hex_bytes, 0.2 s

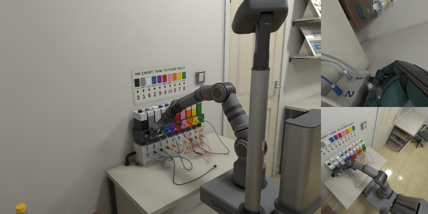R -54 519 1264, -20 90 39, -89 0 -46, 2, tips 12 29 90, 16 48 93, 5 38 52. Base. Camera 696, -1 26 96, 100 5 0

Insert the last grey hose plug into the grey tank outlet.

7EF8067FE800800800FFF800800800800800800800800800800800800
